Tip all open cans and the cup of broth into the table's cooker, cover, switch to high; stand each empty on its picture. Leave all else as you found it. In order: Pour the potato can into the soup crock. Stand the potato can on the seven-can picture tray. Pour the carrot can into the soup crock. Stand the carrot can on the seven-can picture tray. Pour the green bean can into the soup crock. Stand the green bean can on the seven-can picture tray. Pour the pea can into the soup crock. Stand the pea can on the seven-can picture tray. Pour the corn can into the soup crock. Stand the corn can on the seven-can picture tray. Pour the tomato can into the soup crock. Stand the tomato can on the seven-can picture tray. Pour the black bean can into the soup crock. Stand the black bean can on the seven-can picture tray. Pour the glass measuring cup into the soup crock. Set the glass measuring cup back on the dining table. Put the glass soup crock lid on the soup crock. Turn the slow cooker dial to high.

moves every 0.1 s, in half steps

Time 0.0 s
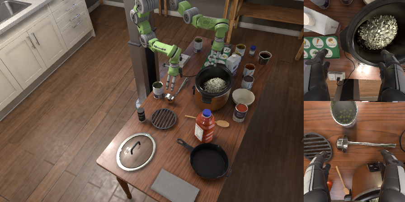C548 R517778540500600500548500588126t518426647i518574647m482574647r482426647e474730603 L591758573500600500452500412126t518574647i518426647m482426647r482574647e552710638

R499498503 L499498503
R505492497497492499500 L509492505496500497500
R515482486492478497500 L524484508493498495500
R530468475486460494500 L543474515489496492500
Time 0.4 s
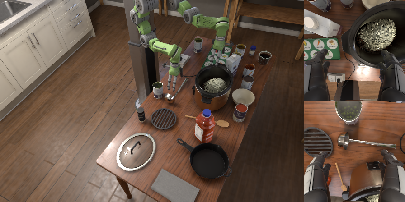C548 R519776538501600497539503592126t518426647i518574647m482574647r482426647e474730602 L594755574502600497453498412126t518574647i518426647m482426647r482574647e553710639

R540458468481448493500 L557466521488496488500
R545450465479440493500 L568460530484496485500
R547444464477436493500 L575452535482494482500
R548440466473434495500 L576446543483494479500
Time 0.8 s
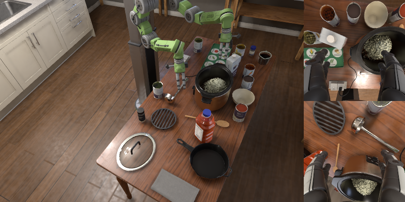C548 R527767531509599486503514599126t518426647i518574647m482574647r482426647e477728598 L607748578511599487455494411126t518574647i518426647m482426647r482574647e555711644

R547438469472436498500 L572444548485494478500
R546436471471436499500 L568444554485494478500
R547434473469436500500 L565442557484492476500
R547432477468436502500 L559442563487492477500
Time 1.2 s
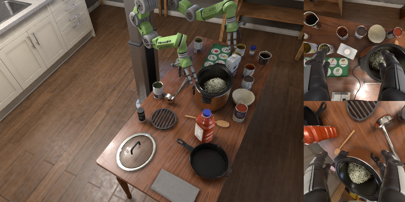C548 R539752523520593471454535582126t518426647i518574647m482574647r482426647e480726595 L624735589529593476459490410126t518574647i518426647m482426647r482574647e557713651

R546432480466438503500 L554442565489492477500
R545430483464440504500 L549442570491492476500
R543428484463442507500 L544442572492492475500
R543424488461442507500 L537440578492492475500
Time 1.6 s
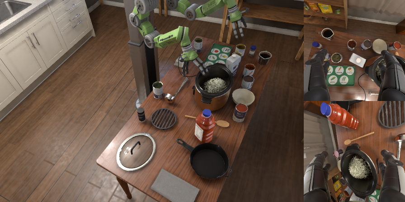C548 R549738519531586459424548544126t518426647i518574647m482574647r482426647e483724592 L635723603545584472462490408126t518574647i518426647m482426647r482574647e557715659

R540424492460442508500 L531442578492490475500
R537424493459444511500 L526440581494490474500
R536422496457446512500 L521442581497490475500
R535422499457448512500 L516442583497490475500
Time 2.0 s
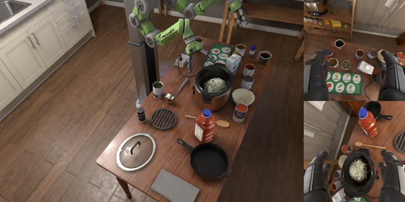C548 R557722517542576450412547496126t518426647i518574647m482574647r482426647e485721590 L641711620561573471466492406126t518574647i518426647m482426647r482574647e555717666

R534420501455448513500 L509442584497490475500
R531420505451452514500 L501442586499488474500
R528416508450452515500 L497442586500488473500
R525418510450456515500e506484499 L491448582501488475500
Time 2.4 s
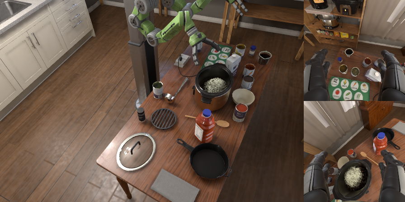C548 R564705517553563443416527453126t518426647i518574647m482574647r482426647e487718589 L642699637576560475472496404126t518574647i518426647m482426647r482574647e550720672

R523420511450458515500e504486500 L487452575500490478500
R519430513455464513500e503488501 L486462562500490482500
R514442511463472511500 L488470548502492486500
R508464507477484507500 L492480530502494490500
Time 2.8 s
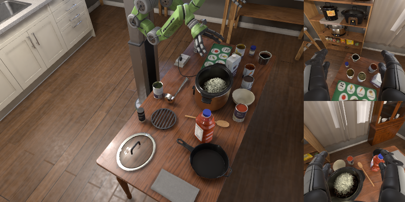C548 R568691519561551439429502430126t518426647i518574647m482574647r482426647e488716589 L640691649584551480477499403126t518574647i518426647m482426647r482574647e546722676

R502484504 L495490513
R498496501497498499500
hold
R496500502500500500500
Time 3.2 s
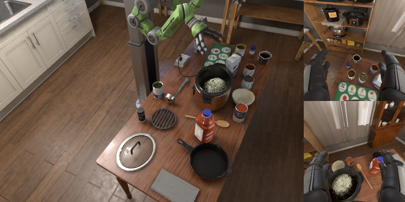C548 R569690519562550439430500429126t518426647i518574647m482574647r482426647e488715589 L640690650585550481478500402126t518574647i518426647m482426647r482574647e545722677

hold
hold
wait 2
R496498500 L496498502
hold
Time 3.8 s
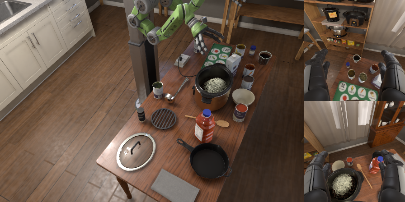C548 R569690520561550439430500429126t518426647i518574647m482574647r482426647e488715589 L640690650585550481478500402126t518574647i518426647m482426647r482574647e545722677

hold
R496498497 L498502501t500499500i500501500m500501500r500499500
R484502476503506501500 L496522495501500502500t500494500i500506500m500506500r500494500
R471506449505514502500e513500481 L493548490500500504500t500488500i500512500m500512500r500488500e489506501
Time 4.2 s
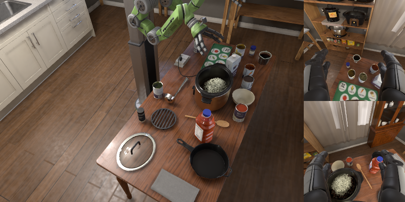C548 R567690518561551439429500430126t518426647i518574647m482574647r482426647e488715589 L640692650584550481478500402126t518572647i518428647m482428647r482572647e544723677

R450510420510524502500 L490578483501498506500t500489500i500511500m500511500r500489500
R434510401510530502500 L487598477502498508500t500491500i500510500m500510500r500490500
R416510394512532501500 L484610472503498512500t500495500i500504500m500504500r500496500
R404512397512534501500 L484614472502498514500t500500501i500504501m500504501r500496501
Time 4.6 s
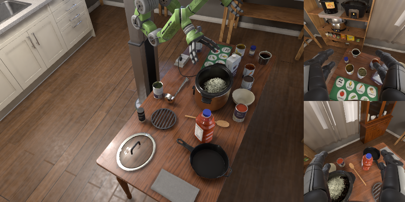C548 R555693499548556433417504444126t518426647i518574647m482574647r482426647e491714582 L638711645581556483479500402101t518559647i518441647m482441647r482559647e536729679

R392510405511534499500 L484618472503498516500t500490502i500524501m500524501r500476501
R384508416511534499500 L485618474503498516500t500501499i500501499m500501499r500499499
R377506428512536497500 L485618474502498519500t500496500i500506500m500506500r500494500
R372504442512536497500 L485618474502498519500t500504499i500489499m500489499r500511499
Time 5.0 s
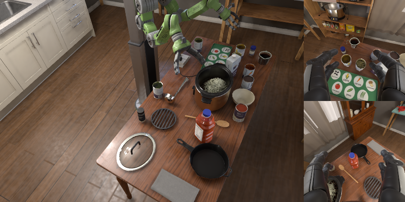C548 R531695481532562428406510466126t518426647i518574647m482574647r482426647e488712575 L635736639574566486481500402090t518556647i518450647m482450647r482550647e530734681

R366504456511534495500 L485616474503496516500
R359502470511534495500 L485618474502496514500t500502499i500493499m500493499r500507499
R355500485510534493500e470504483 L485618474502498514500e496508502
R355498499510534493500 L486618476502498513500
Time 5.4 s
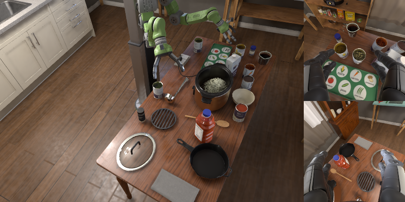C548 R503696474519566427402516490126t518426647i518574647m482574647r482426647e482711572 L632760634567574490484501401098t518557647i518443647m482443647r482557647e529736682

R359498512509534491500 L486614476500498509500
R371496522507532492500 L487606477
R393496527505528493500e474504501 L489588481e496506502
R421494525504522494500 L491564486
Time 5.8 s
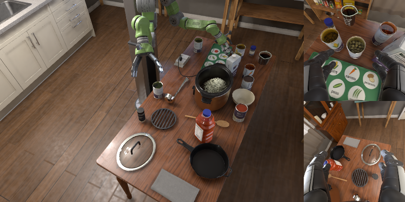C548 R476696477508569428403523512126t518426647i518574647m482574647r482426647e475712572 L629783629564577491485501401099t518557647i518442647m482442647r482558647e528739682

R457496516 L495534494
R484498508502506499500 L497512499
R497496504501502502500 Le501510497
hold
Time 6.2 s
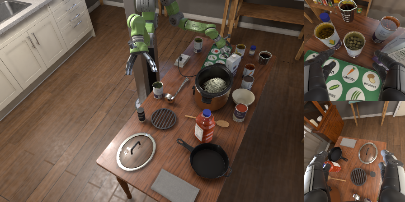C548 R471696479505570428405524517126t518426647i518574647m482574647r482426647e474712572 L628787628564576490485500401099t518557647i518442647m482442647r482558647e528739682

hold
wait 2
L499498503
R500500504
hold
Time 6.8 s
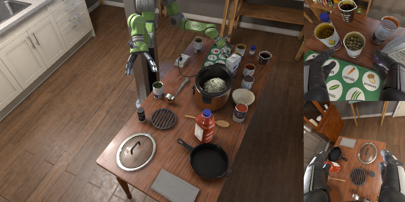C548 R471696479504570429404524517126t518426647i518574647m482574647r482426647e474712572 L629787628564576490485500401099t518557647i518442647m482442647r482558647e528739682

R500498504
hold
hold
L514516502
L531534500
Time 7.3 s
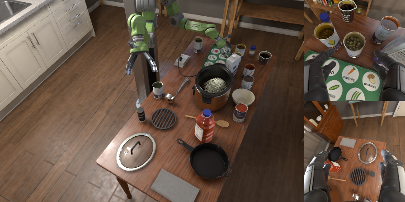C548 R471696480504570429404524517126t518426647i518574647m482574647r482426647e474712573 L629788628564577490485500401099t518557647i518442647m482442647r482558647e529739681

L546552498
L551560495
L551558495498498501500
L542548495
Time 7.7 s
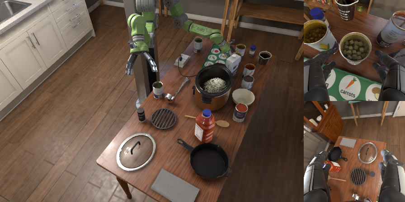C548 R471696480504570429404524517126t518426647i518574647m482574647r482426647e474712572 L640800626563577491485500401099t518557647i518442647m482442647r482558647e537740676

L531534496
L521524499
L515516499
L512514501
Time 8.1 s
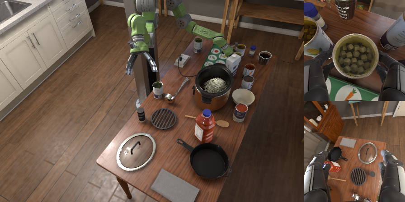C548 R471696480504570429404524517126t518426647i518574647m482574647r482426647e474712573 L645806625563577491486500401099t518557647i518442647m482442647r482558647e543739673

L507508501
hold
hold
hold
Lt500495500i500503500m500503500r500497500
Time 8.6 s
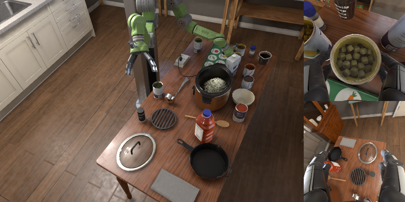C548 R471696480504570429404524517126t518426647i518574647m482574647r482426647e474712573 L646807625563577490485500401098t518557647i518443647m482443647r482557647e544739672

Lt500493500i500505500m500505500r500495500
Li500505500m500505500r500495500
Lt500498500i500505500m500505500r500495500
Li500505500m500505500r500495500
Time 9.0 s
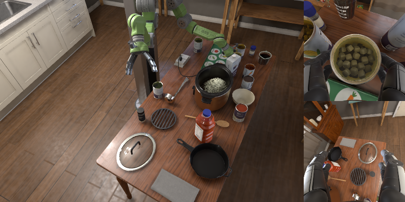C548 R471696480504570429404524517126t518426647i518574647m482574647r482426647e474712573 L646807625563577490485500401086t518551647i518448647m482448647r482552647e544739672

Li500505500m500505500r500495500
Lt500498500i500505500m500505500r500495500
Lt500497500i500505500m500505500r500495500
Lt500496500i500505500m500505500r500495500
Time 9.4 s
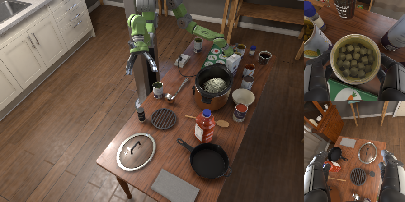C548 R471696480504570429404524517126t518426647i518574647m482574647r482426647e474712573 L646807625563577490485500401078t518549647i518454647m482454647r482546647e544739672

Lt500496500i500505500m500505500r500495500
Lt500496500i500505500m500505500r500495500
Lt500497500i500505500m500505500r500499500
Lt500496500i500505500m500505500
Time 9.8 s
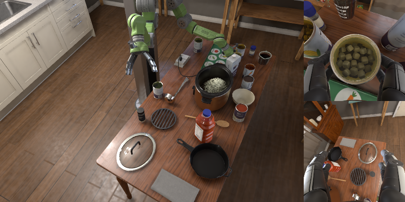C548 R471696480504570429404524517126t518426647i518574647m482574647r482426647e474712573 L646807625563577490485500401068t518544647i518460647m482459647r482543647e544739672

Lt500495500i500505500m500500501
Lt500495500i500505500m500499500
Lt500495500i500505500
Lt500497500m500505500r500495500
Lt500491499i500514498m500515498r500485499
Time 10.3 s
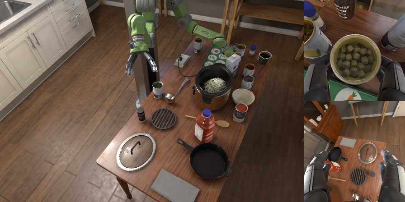C548 R471696480504570429404524517126t518426647i518574647m482574647r482426647e474712573 L646807625563577490485500401061t518540647i518463647m482458647r482543647e544739672

Lt500485498i500523495m500523496r500476497
Lt500483497i500525494m500525495r500474496
L499496503t500482496i500526493m500527494r500473495
L499486503t500482496
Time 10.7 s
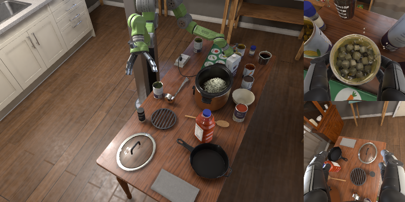C548 R471696480504570429404524517126t518426647i518574647m482574647r482426647e474712573 L646807625563577491485500401057t519537646i518464647m482460647r482541647e544739672

L497472504i500527493
R497498504 L485452510
L466438516499502498500
L439428512500504500500
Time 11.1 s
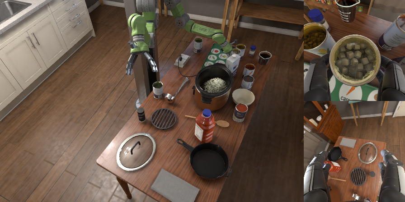C548 R471696480504570429404523517126t518426647i518574647m482574647r482426647e474712573 L641798628563577490485500401057t519537646i518464647m482460647r482541647e539740675

L424418499500506500500
L420416481502508499500
L423420468502508499500
L426420456500508500500
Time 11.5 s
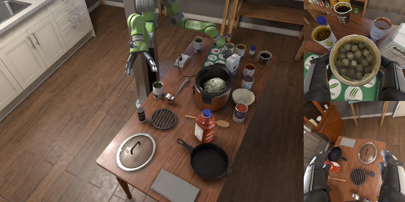C548 R471696480504570428404524517126t518426647i518574647m482574647r482426647e474712573 L625782623563577487480500402057t519537646i518464647m482460647r482541647e528739681

Re500498500 L429422450500508500500e486498509
L431424444500508500500
L431426440500510500500
L432426437500510500500
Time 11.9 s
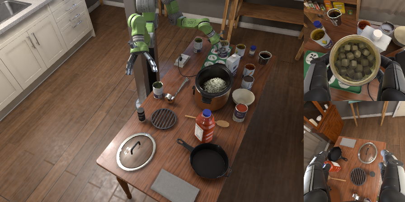C548 R471696480504570429404524517126t518426647i518574647m482574647r482426647e474712573 L611767612562577483473500404057t519537646i518464647m482460647r482541647e526738682

L431428435500510500500
L433432430498510501500
L435434425498512501500
L438438421500512500500
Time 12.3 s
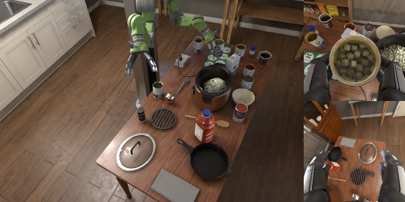C548 R471696480504570429404524517126t518426647i518574647m482574647r482426647e474712573 L599755599561577479467500405057t519537646i518464647m482460647r482541647e529735677

L437440419500510500500
L440446416500510500500
L442450412498510501500
L445460409498510501500
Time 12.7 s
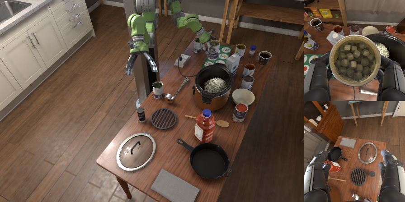C548 R471696479504570429404524517126t518426647i518574647m482574647r482426647e474712573 L585744579559576475460501408057t519537646i518464647m482460647r482541647e530730664

L448472405498510501500
L458492403500510500500
L468512400500508500500
L485540409498508501500
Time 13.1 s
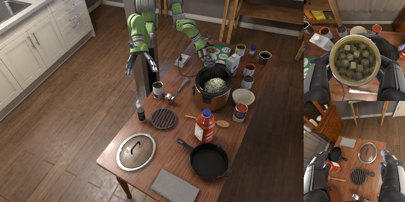C548 R471696479504570428404524517126t518426647i518574647m482574647r482426647e474712573 L578743561558577473456502410057t519537646i518464647m482460647r482541647e530725648

L501558424498508501500
L512564450
L515552471496504502500
L508532489
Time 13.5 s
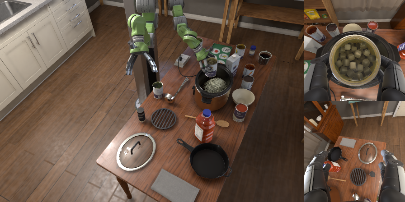C548 R471696479504570429404524517126t518426647i518574647m482574647r482426647e474712573 L579757548557577471453501412057t519537646i518464647m482460647r482541647e532725641

hold
L500498504
L500496504
hold
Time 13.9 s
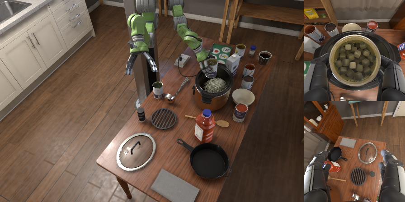C548 R471696480504570429404524517126t518426647i518574647m482574647r482426647e474712573 L579757548556577470452500412057t519537646i518464647m482460647r482541647e532725641

hold
hold
hold
L500494504
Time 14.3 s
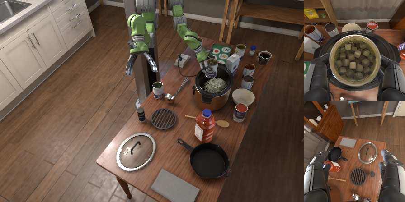C548 R471696479504570429404524517126t518426647i518574647m482574647r482426647e474712573 L580757547556577470452500412057t519537646i518464647m482460647r482541647e532726641

hold
L499496503
hold
hold
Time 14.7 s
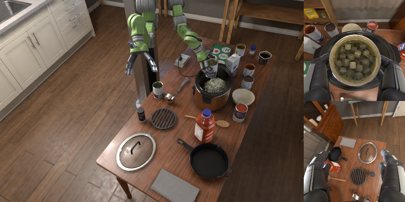C548 R471696480504570429404524517126t518426647i518574647m482574647r482426647e474712573 L580757547556577470452500412057t519537646i518464647m482460647r482541647e532725641

hold
hold
L495494498498492510500
L490492494494480520500
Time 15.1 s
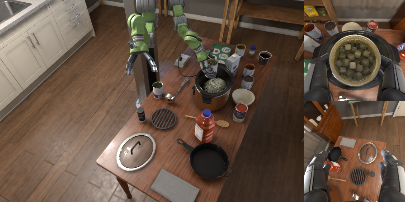C548 R471696480504570429404524517126t518426647i518574647m482574647r482426647e474712573 L579757547554579471456497410057t519537646i518464647m482460647r482541647e532725640

L489490486490468529500
L488492479487458533500
L490490474482452533500
L493490472482450531500
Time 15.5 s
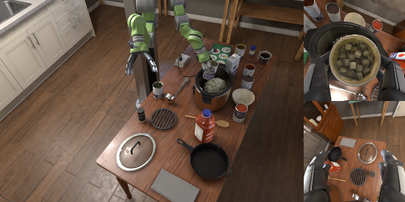C548 R471696479504570429404524517126t518426647i518574647m482574647r482426647e474712573 L577757542543587477487481403057t519537646i518464647m482460647r482541647e535719632

L500492473482450527500
L505492473481450520500
L508494474481450516500
L512494474481450516500
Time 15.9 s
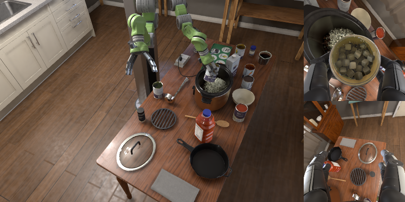C548 R471696479504570429404524517126t518426647i518574647m482574647r482426647e474712573 L578756536538590480521471407057t519537646i518464647m482460647r482541647e538713624

L516494477480452514500
L518494478480454510500
L519496480479454508500
L522494481478456506500
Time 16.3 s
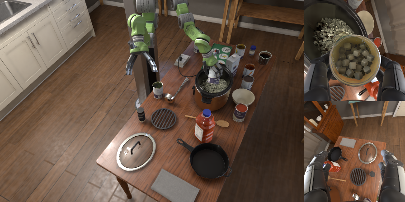C548 R471696479504570429404524517126t518426647i518574647m482574647r482426647e474712573 L582756530537591481556462427057t519537646i518464647m482460647r482541647e541707618

L524496486478458506500
L525496488478460504500
L526496490479460501500
L527496491478460500500
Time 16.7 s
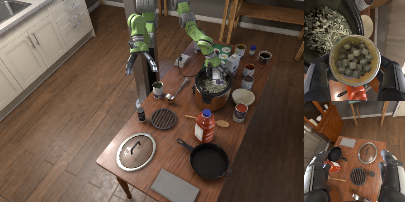C548 R471696479504570429404524517126t518426647i518574647m482574647r482426647e474712573 L588757527541589479575454452057t519537646i518464647m482460647r482541647e543705616

L526496494475462499500
L525498497472464498500
L526498499471466494500
L527502500472466492500
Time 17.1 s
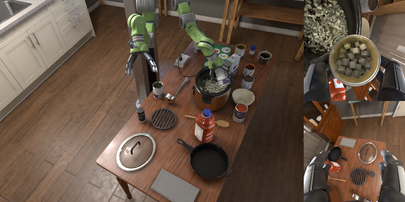C548 R471696479504570429404524517126t518426647i518574647m482574647r482426647e474712573 L594757525549583474583446483057t519537646i518464647m482460647r482541647e543707616

L525504501469468491500
L523504502468472489500
L520506506466474485500
L519506507465476483500
